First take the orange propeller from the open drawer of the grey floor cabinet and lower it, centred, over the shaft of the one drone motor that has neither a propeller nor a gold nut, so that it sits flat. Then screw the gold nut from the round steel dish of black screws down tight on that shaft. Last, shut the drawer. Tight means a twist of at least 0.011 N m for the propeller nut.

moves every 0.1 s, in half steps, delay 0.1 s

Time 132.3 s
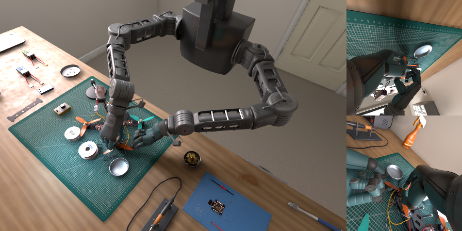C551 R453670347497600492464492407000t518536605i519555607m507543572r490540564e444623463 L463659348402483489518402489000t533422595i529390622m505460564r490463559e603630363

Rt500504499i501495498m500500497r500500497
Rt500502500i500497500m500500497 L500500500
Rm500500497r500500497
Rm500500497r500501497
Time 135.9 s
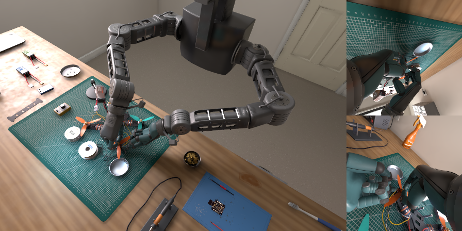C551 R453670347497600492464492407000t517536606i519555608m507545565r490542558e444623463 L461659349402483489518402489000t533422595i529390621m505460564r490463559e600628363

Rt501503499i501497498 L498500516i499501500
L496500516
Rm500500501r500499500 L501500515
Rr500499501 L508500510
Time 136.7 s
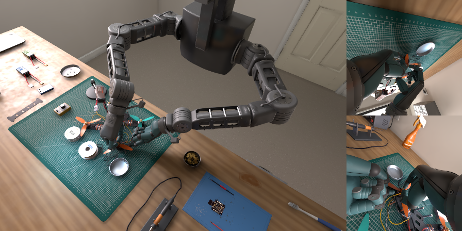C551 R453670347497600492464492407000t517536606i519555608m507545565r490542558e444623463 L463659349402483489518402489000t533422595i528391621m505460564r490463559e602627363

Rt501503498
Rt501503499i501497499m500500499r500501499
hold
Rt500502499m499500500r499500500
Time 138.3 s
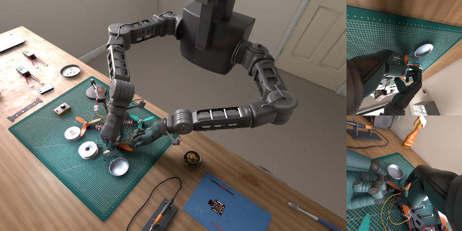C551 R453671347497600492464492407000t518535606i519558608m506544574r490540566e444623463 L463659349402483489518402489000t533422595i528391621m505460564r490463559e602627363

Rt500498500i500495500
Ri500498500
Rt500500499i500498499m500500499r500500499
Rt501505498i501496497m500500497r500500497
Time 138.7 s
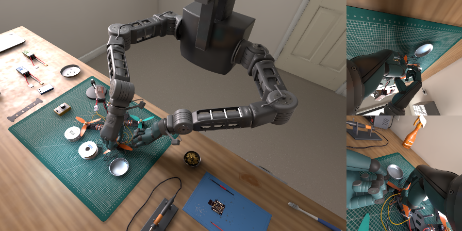C551 R453671347497600492464492407001t517534606i519556608m506544574r490540566e444623463 L463659349402483489518402489000t533422595i528391621m505460564r490463559e602627363

Rt501508496i501494496
Rt501506497m500500497r500500497
Rt500507497i501493497m500500497r500500497
Rm500500497
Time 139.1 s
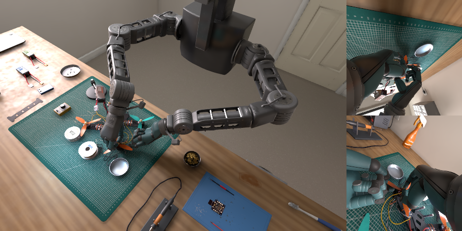C551 R453671347497600492464492407000t518536605i519555607m506544570r490540562e444623463 L463659349402483489518402489000t533422595i528391621m505460564r490463559e602627363

Rm500500497r500500497
Rm500500497r500501497
hold
Rm500500497r500501497
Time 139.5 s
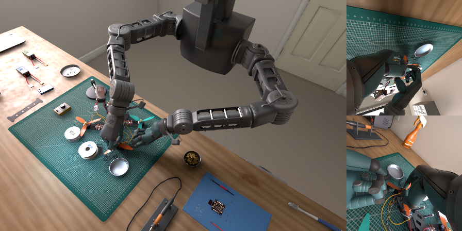C551 R453671347497600492464492407000t517536606i519555608m506544566r490541559e444623463 L463659349402483489518402489000t533422595i528391621m505460564r490463559e602627363

hold
L497500495
Rm500501498r500501499 L491500486
L484502480
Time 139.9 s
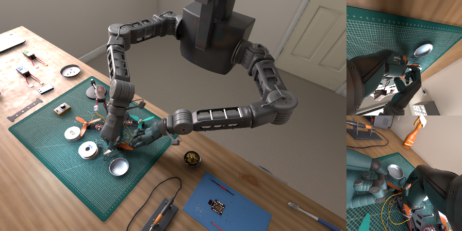C551 R453671347497600492464492407000t517537606i519555608m506544564r490542556e444623463 L462659348402483489518402489000t533422595i528391621m505460564r490463559e601628363

L481500485
L484498498
L497500512
L506502518
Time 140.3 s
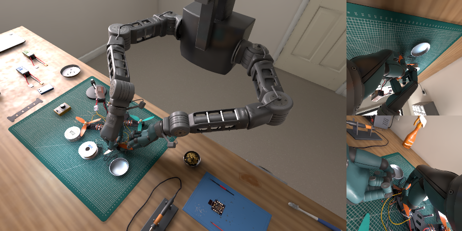C551 R453671347497600492464492407000t517536606i519555608m506545563r490542556e444623463 L459659346402483489518402489000t533422595i529391621m505460564r490463559e599629363

L508500520
L503498521i499499500
L499500520
L495500519e496488501
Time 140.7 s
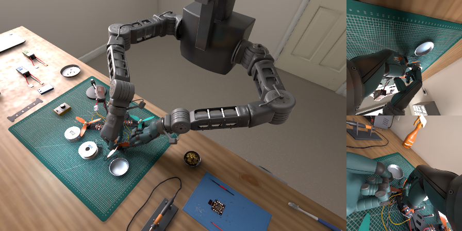C551 R453671347497600492464492407000t517537606i519555608m506545563r490542556e444623463 L461659350402483489518402489000t533422595i529390621m505460564r490463559e600627363

L492500519
L494498517
L499500514
L509500504
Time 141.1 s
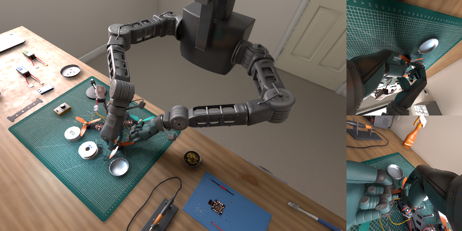C551 R453671347497600492464492407000t517537606i519555608m506545563r490542556e444623463 L460659354402483489518402489000t533422595i529390621m505460564r490463559e599625363

L518500486
L516500467
L502500457
Rt502506497r500501500 L488500462
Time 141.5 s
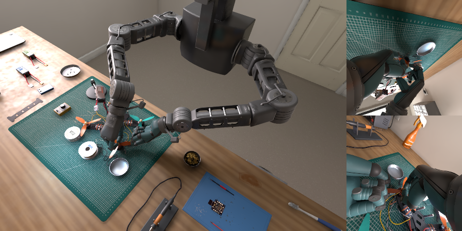C551 R453671347497600492464492407000t517537606i519555608m506545563r490542556e444623463 L462659349402483489518402489000t533422595i529390621m505460564r490463559e601626363

L481500477e477502501
L485500494e485496501
L498500510
L506500518
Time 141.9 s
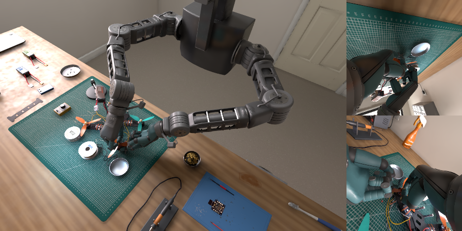C551 R453671347497600492464492407000t518536606i519555608m506545563r490543556e444622463 L459658346402483489518402489000t533422595i529390621m505460564r490463559e599626363

L507502522
L503500521
L499500520
L496500518
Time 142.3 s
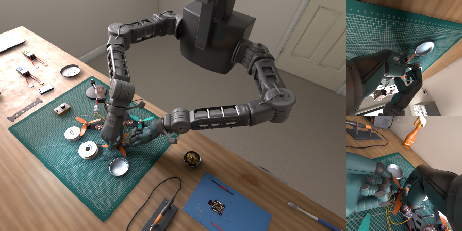C551 R453671347497600492464492407000t518536606i519555608m506545563r490543556e444623463 L460659350402483489518402489000t533422595i529390621m505460564r490463559e600624363

L493500519
L494500517
L499500514e498492501
L509500504e506490501
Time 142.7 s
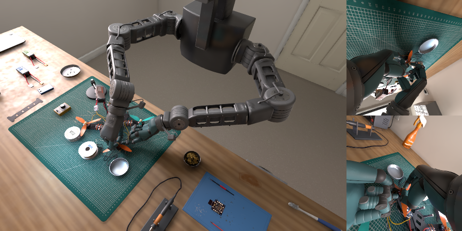C551 R453671347497600492464492407000t518536606i519555608m506545563r490543556e444623463 L460659354402483489518402489000t533422595i529390621m505460564r490463559e599623363

L518498486
L516498469
L504500456
L488502462
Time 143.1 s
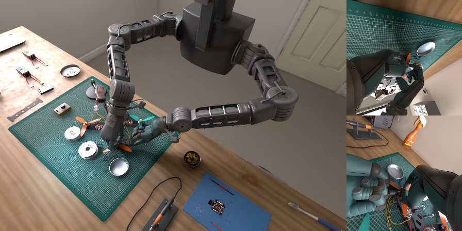C551 R453671347497600492464492407000t518536606i519555608m506545563r490543556e444623463 L462659349402483489518402489000t533422595i529390621m505460564r490463559e601624363

L481500477
L484500496
L498500510
L507500516
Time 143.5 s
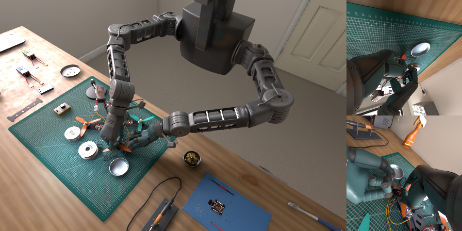C551 R453671347497600492464492407000t518536606i519555608m506545563r490543556e444623463 L460659347402483489518402489000t533422595i529390621m505460564r490463559e598625363

L508500520e506478501
L501500521
L497500520
L495500519
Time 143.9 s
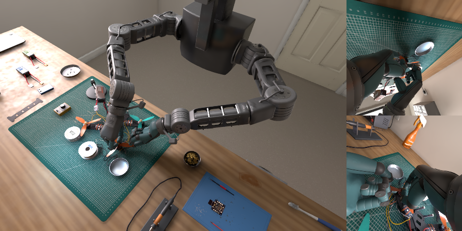C551 R453671347497600492464492407000t518536606i519555608m506545563r490543556e444623463 L460659350402483489518402489000t533422595i529390621m505460564r490463559e599622363

L493500519
L494498517
L499498514
L509500504
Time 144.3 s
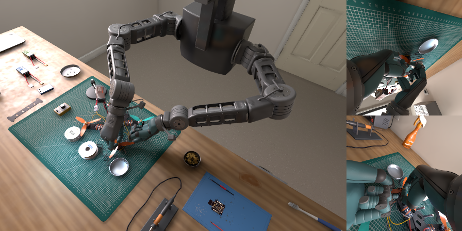C551 R453671347497600492464492407000t518536606i519555608m506545563r490543556e444623463 L460659354402483489518402489000t533422595i529390621m505460564r490463559e598621364

L518500486e516494500
L520500476e512488501
Le510494500
hold
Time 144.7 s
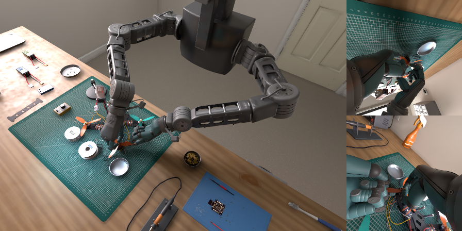C551 R453671347497600492464492407000t518536606i519555608m506545563r490543556e444623463 L463658351402483489518402489000t533422595i529390621m505460564r490463559e601619364

hold
hold
L494500480
L486500464
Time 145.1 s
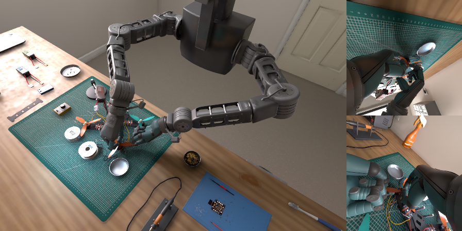C551 R453671347497600492464492407000t518536606i519555608m506545563r490543556e444623463 L462658350402483489518402489000t533422595i529390621m505460564r490463559e600620363

L481500467
L481500485
L488500497
hold
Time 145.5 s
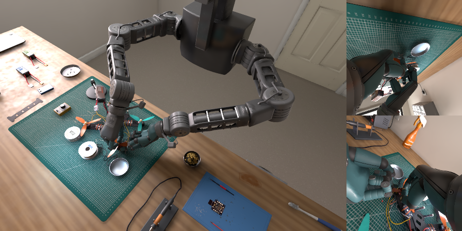C551 R453671347497600492464492407000t518536606i519555608m506545563r490543556e444623463 L459659346402483489518402489000t533422595i529390621m505460564r490463559e597624363

hold
L504500507
L509500514
L508500520
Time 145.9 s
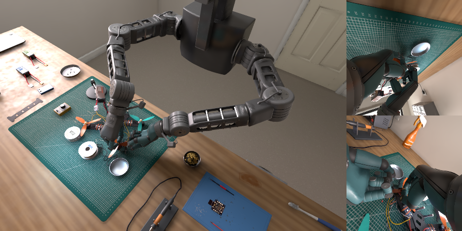C551 R453671347497600492464492407000t518536606i519555608m506545563r490543556e444623463 L460659347402483489518402489000t533422595i529390621m505460564r490463559e598622363

L505500522e499470504
L499500522e493472504
L497498520
L497500512
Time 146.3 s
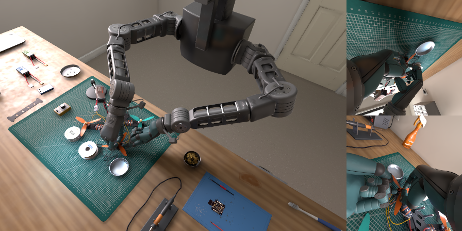C551 R453671347497600492464492407000t518536606i519555608m506545563r490543556e444623463 L460659351402483489518402489000t533422595i529390621m505460564r490463559e598617364

hold
hold
hold
L495498505
L493498513e496506499
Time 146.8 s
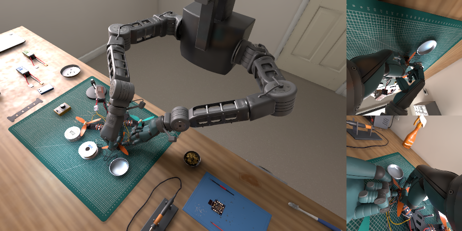C551 R453671347497600492464492407000t518536606i519555608m506545563r490543556e444623463 L460659352402483489518402489000t533422595i529390621m505460564r490463559e597617364

L496498518e500510498
L504500511e511516496
L514500493e517506498
L520502476e516496500
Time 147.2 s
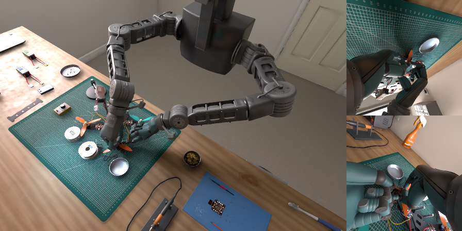C551 R453671347497600492464492407000t518536606i519555608m506545563r490543556e444623463 L460658354402483489518402489000t533422595i528390621m505460564r490463559e599619364

L515500479e512494501
L506498491500500502500
hold
L500500500
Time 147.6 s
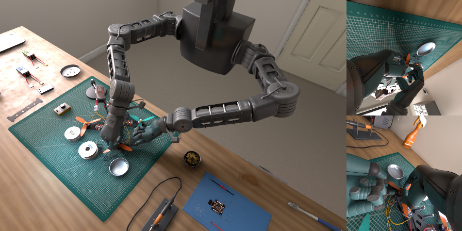C551 R453671347497600492464492407000t518536606i519555608m506545563r490543556e444623463 L463658351402482489519402489000t533422595i528390621m505460564r490463559e600618364

hold
L496502489
L490500471
L485500466
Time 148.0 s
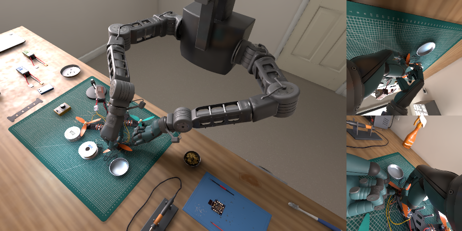C551 R453671347497600492464492407000t518536606i519555608m506545563r490543556e444623463 L462659350402482489519402489000t533422595i528390621m505460564r490463559e600620364

L481500477
L486500497
Rt501506498i502493496 L497500512
L506498518
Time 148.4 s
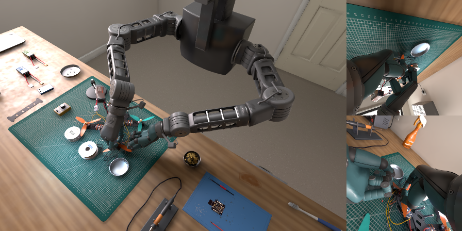C551 R453671347497600492464492407000t518536606i519555608m506545563r490543556e444623463 L459659346402482489519402489000t533422595i529390621m505460564r490463559e598622363

L507500522
L503500521
L499500522
L493500519
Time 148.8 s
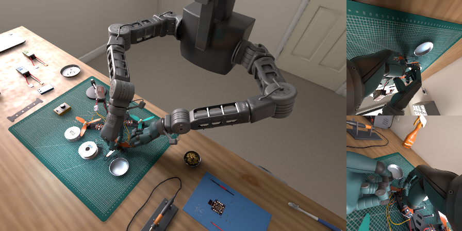C551 R453671347497600492464492407000t517536606i521554608m506545563r490543556e444623463 L461659350402483489519402490000t533422595i529390621m505460564r490463559e598618364

L492500519e492500500
L492498517e496506499
L499498514
L510500502500500500500
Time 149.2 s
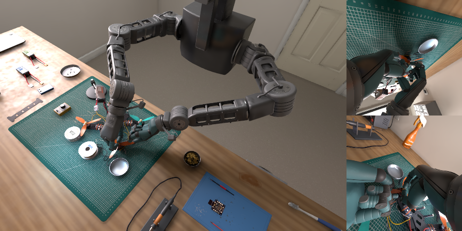C551 R453671347497600492464492407000t517536606i521554608m506545563r490543556e444623463 L459658354402482489519402489000t533422595i528390621m505460564r490463559e597618364

L521500482
L516500465e515512497
L500500455e505534495
Rt503507497i500493495 L486502462
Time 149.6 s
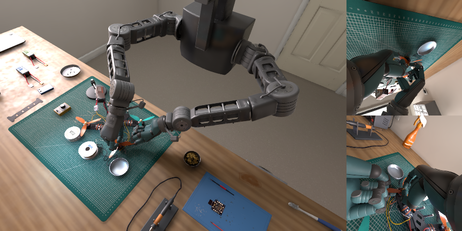C551 R453671347497600492464492407000t517536606i521554608m506545563r490543556e444623463 L462658350402483489518402489000t533422595i528390621m505460564r490463559e600620363

L481500477
L486500497
L499500512
L508500518
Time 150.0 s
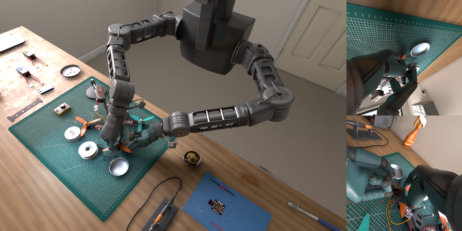C551 R453671347497600492464492407000t519536606i520554608m506545563r490543556e444623463 L459659346402483489519402489000t533422595i529390621m505460564r490463559e598622363

L507500522
L501500521
L497500522
L493498519
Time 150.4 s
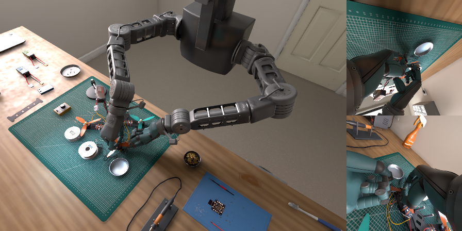C551 R453671347497600492464492407000t519536606i520554608m506545563r490543556e444623463 L461659350402483489518402489000t533422595i529390621m505460564r490463559e598618364

L492498519i499500500
L492500517e496506499
L499500514e505516497
L510500502
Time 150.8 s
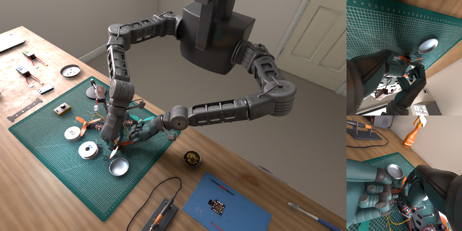C551 R453671347497600492464492407000t519536606i520554608m506545563r490543556e444623463 L459658354402483489518402489000t533422595i528390621m505460564r490463559e597618364

L521500482
L518498475i501500500
L510500484
hold
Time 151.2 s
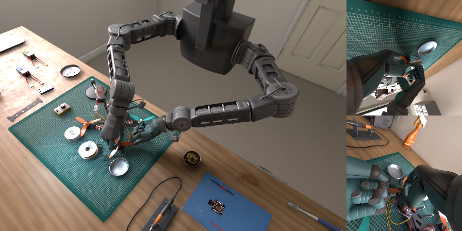C551 R453671347497600492464492407000t519536606i520554608m506545563r490543556e444623463 L462658351402483489519402489000t533422595i529390621m505460564r490463559e600619364

hold
hold
L492502480
L486504462
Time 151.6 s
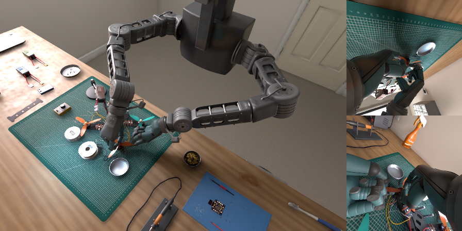C551 R453671347497600492464492407000t519536606i520554608m506545563r490543556e444623463 L463659351402483489519402489000t533422595i529390621m505460564r490463559e600620364

L481504467
Rt500507496i500494496 L482500488
L490498506
L503500513
